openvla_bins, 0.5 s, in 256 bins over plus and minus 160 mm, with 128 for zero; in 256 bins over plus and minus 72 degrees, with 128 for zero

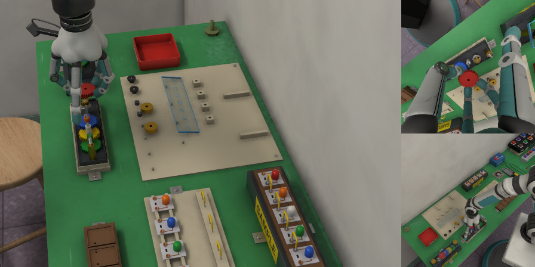R -233 -93 1296, -1 75 66, 96 -18 22, 36, tips 0 -25 147, 99 -32 140, 15 21 147, -15 20 147, -97 -32 140. Base. Camera 904, 1 -75 -66

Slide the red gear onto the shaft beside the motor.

125 140 143 128 128 128 34 128 128 128 128 128 128 128 128 128 129 129 129 128 128 128 128 128 128
